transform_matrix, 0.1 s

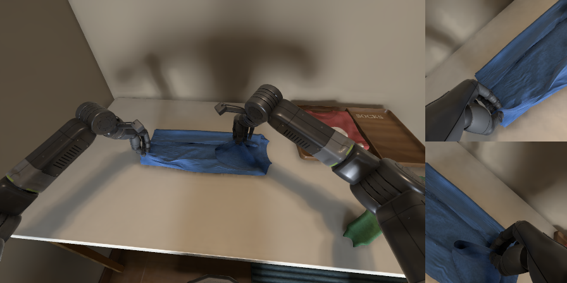R 569 -31 865, -17 6 -98, 97 16 -15, 0, tips 16 44 122, 22 57 126, 5 55 124, -13 51 121, -27 53 109. L 518 304 824, -20 -7 -98, -97 14 19, 0, tips 17 -43 122, 22 -58 125, 4 -57 125, -12 -51 121, -28 -53 109. Base. Head 6 41. Camera 120 10 1330, 68 7 -73, 10 -100 -1
right matrix: -0.153 0.974 -0.166 0.569 0.984 0.165 0.060 -0.031 0.086 -0.155 -0.984 0.865; gripper: 0.000; thumb: 0.016 0.044 0.122; index: 0.022 0.057 0.126; middle: 0.005 0.055 0.124; ring: -0.013 0.051 0.121; little: -0.027 0.053 0.109
left matrix: -0.121 -0.973 -0.199 0.518 -0.989 0.136 -0.065 0.304 0.091 0.189 -0.978 0.824; gripper: 0.000; thumb: 0.017 -0.043 0.122; index: 0.022 -0.058 0.125; middle: 0.004 -0.057 0.125; ring: -0.012 -0.051 0.121; little: -0.028 -0.053 0.109
base: 0.000 0.000 0.000
head: 0.098 0.722

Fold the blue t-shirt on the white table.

right matrix: -0.150 0.970 -0.193 0.591 0.985 0.163 0.057 -0.032 0.087 -0.182 -0.979 0.853; thumb: 0.017 0.059 0.115; index: 0.020 0.044 0.121; middle: 0.005 0.050 0.122; little: -0.028 0.053 0.109
left matrix: -0.126 -0.963 -0.237 0.525 -0.988 0.143 -0.055 0.304 0.087 0.227 -0.970 0.820; thumb: 0.017 -0.057 0.116; index: 0.021 -0.045 0.120; middle: 0.004 -0.052 0.123; ring: -0.012 -0.051 0.122
head: 0.100 0.723
